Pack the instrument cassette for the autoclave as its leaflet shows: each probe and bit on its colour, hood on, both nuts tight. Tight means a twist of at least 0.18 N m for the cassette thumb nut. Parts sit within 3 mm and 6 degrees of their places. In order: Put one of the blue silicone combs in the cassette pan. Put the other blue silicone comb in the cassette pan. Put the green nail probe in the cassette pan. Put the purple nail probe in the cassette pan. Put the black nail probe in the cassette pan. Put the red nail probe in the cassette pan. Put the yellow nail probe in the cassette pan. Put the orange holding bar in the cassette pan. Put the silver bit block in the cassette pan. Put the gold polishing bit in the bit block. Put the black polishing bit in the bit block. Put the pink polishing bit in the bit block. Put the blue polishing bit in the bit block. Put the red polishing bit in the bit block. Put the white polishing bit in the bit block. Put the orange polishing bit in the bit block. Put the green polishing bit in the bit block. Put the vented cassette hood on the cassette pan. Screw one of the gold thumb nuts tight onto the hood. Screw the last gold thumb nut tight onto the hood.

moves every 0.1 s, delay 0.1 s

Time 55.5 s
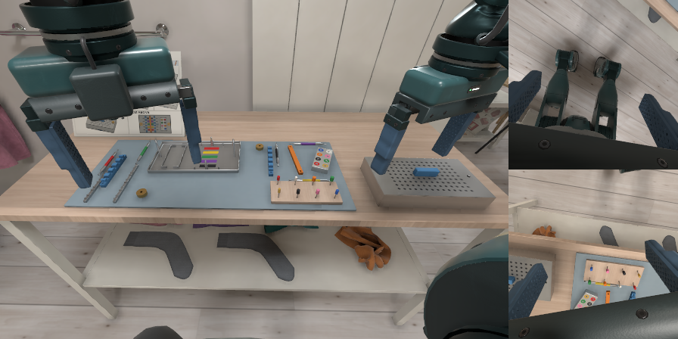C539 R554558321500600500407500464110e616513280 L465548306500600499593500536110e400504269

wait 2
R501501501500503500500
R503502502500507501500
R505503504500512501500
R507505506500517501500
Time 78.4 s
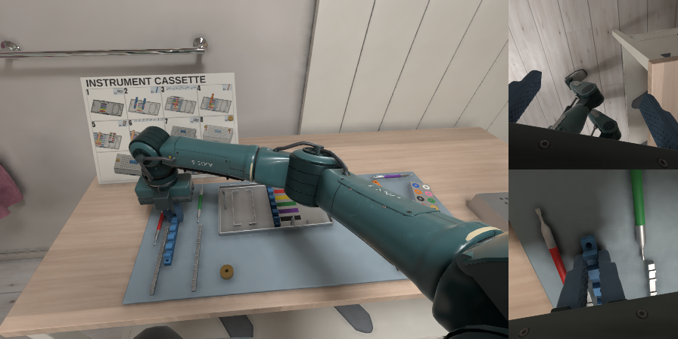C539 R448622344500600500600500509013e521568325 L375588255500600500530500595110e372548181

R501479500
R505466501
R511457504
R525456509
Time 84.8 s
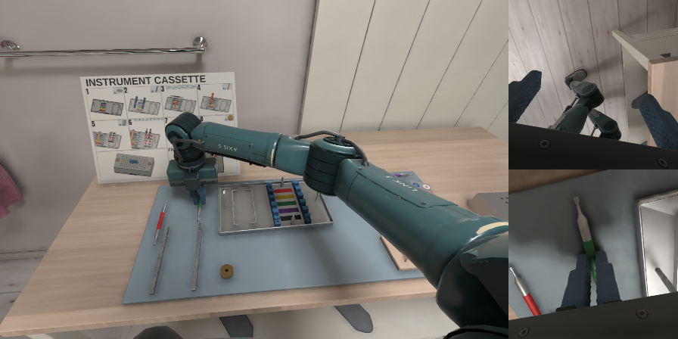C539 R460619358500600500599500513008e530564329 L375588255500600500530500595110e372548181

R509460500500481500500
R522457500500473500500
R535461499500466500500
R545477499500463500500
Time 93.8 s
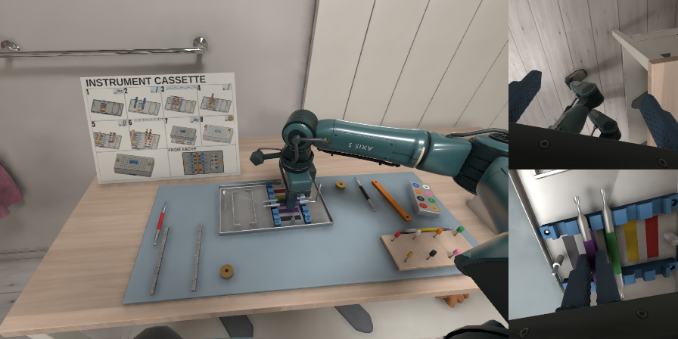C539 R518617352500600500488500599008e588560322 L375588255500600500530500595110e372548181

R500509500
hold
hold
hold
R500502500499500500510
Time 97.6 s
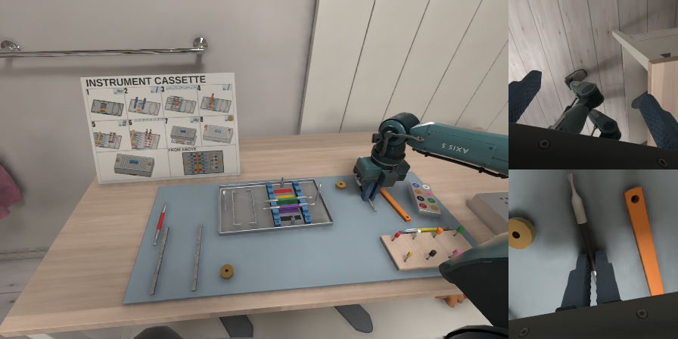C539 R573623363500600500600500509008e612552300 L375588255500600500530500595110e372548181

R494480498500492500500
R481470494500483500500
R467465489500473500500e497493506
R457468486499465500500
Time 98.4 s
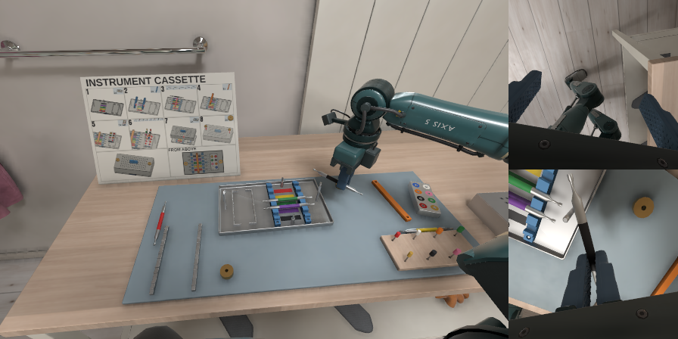C539 R544601353500600501556500583008e605551309 L375588255500600500530500595110e372548181

R449494483499459500500
R456514485500462500500
R466532489500467500500
R480536494500476500500e489510507
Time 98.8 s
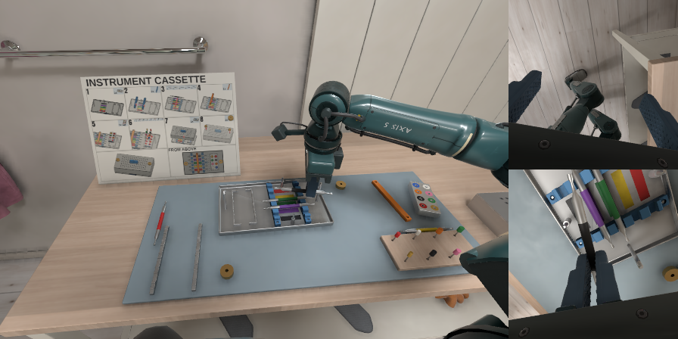C539 R525606347501600500502500600008e594556318 L375588255500600500530500595110e372548181

R493528498500485501500e497506501
R499515500500493501500
hold
R500500500
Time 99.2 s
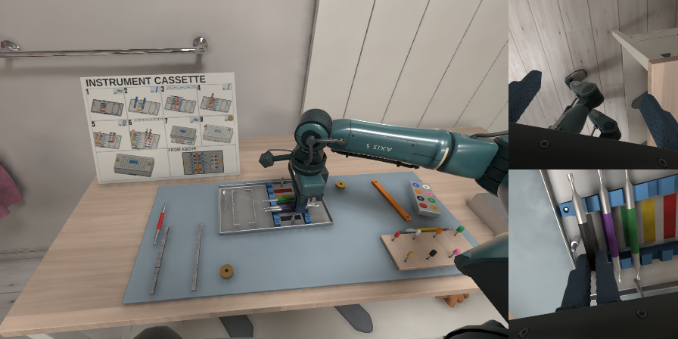C539 R523614346500600500488500599008e593557318 L375588255500600500530500595110e372548181

hold
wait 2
R501504500
R501508500
R501509501
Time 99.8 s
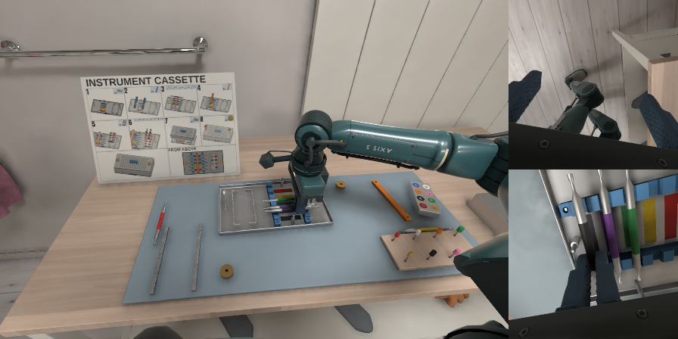C539 R524616346500600500488500599008e593558318 L375588255500600500530500595110e372548181

R500508501501500500500
R499508500
R500508499
R500505500
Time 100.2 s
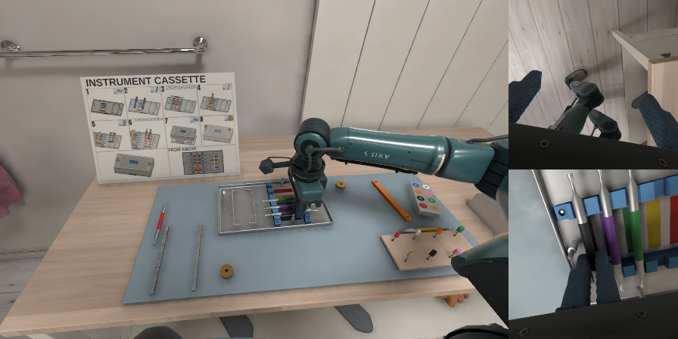C539 R523619346500600500488500599008e593559318 L375588255500600500530500595110e372548181

R500502500
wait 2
R500502500500500500510
R500502500500500500506
hold
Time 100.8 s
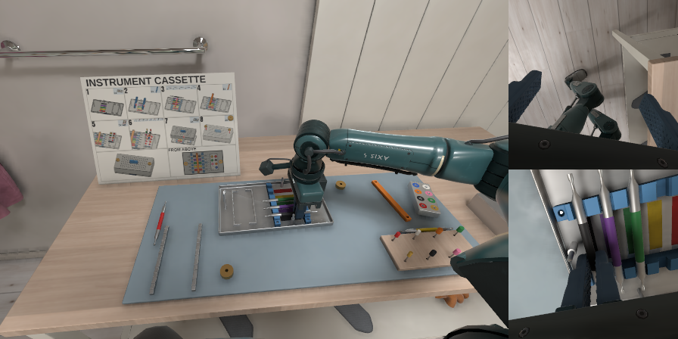C539 R523619346500600501488499599015e593559318 L375588255500600500530500595110e372548181

hold
R500495500500499500507
R500487500
R499475500500496500500
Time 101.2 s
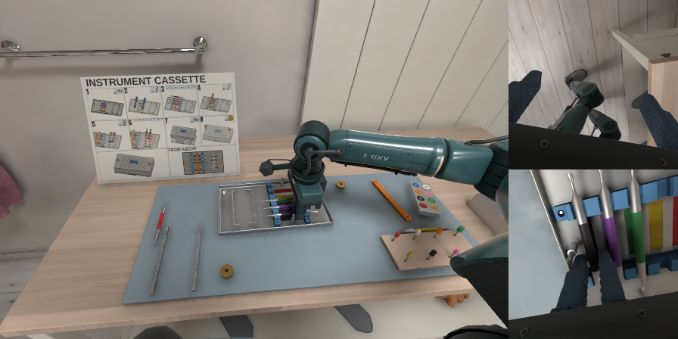C539 R523618346500600500487500599020e593559318 L375588255500600500530500595110e372548181

R497462500500490500500
R486457500500484500500
R468460500499478500500
R451474501499472499500
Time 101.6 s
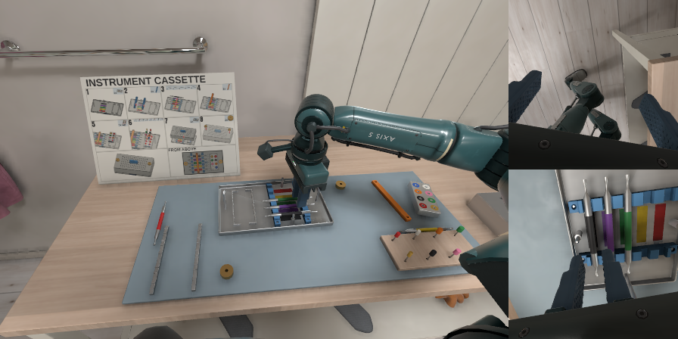C539 R519602346500600501470499595021e588554323 L375588255500600500530500595110e372548181

R439495501500469499500
R433508500500467500500
R432511500500466500500
R432511501501466501500
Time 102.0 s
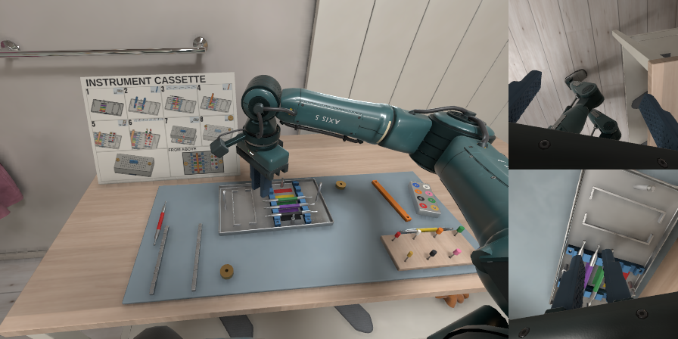C539 R492600346501600500429501570021e561555332 L375588255500600500530500595110e372548181

R432511501501466501500
R431511501500466501500
R431511501500468500500
R434512501501472501500
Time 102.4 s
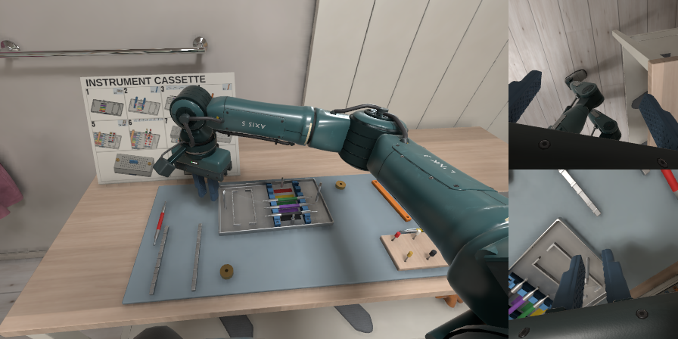C539 R462605346501600499404501526021e532555332 L375588255500600500530500595110e372548181

R439514501501476501500
R453517502501482501500
R472521502501488501500
R489519502501494501500
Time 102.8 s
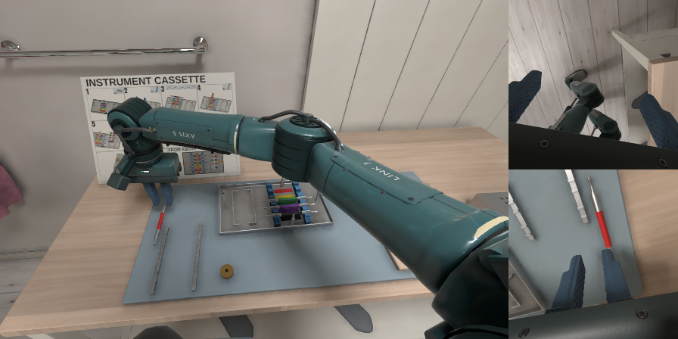C539 R439611346501600500400501494021e510555323 L375588255500600500530500595110e373548181

R497510502
hold
R500501500
R501501500500500500500
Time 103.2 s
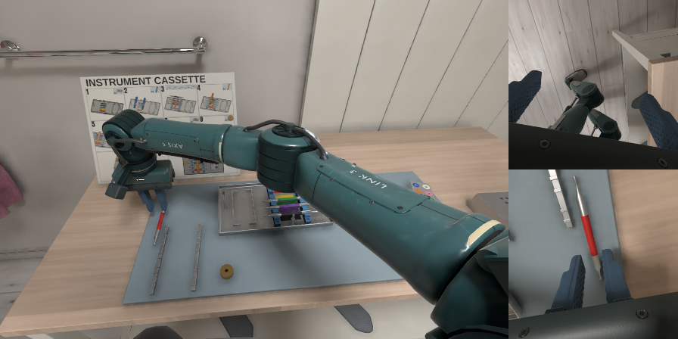C539 R437614346500600500400500491021e509556322 L375588255500600500530500595110e372548181

R501506500
R500517501
R500522501
R500519500
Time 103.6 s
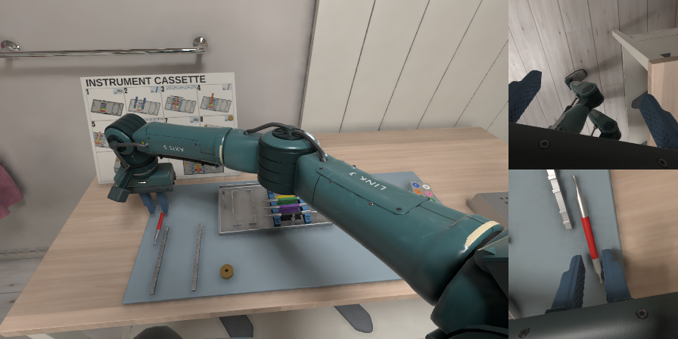C539 R438619347500600500400500491021e508559321 L375588255500600500530500595110e372548181

R500512500500500500479
R500505500
hold
hold
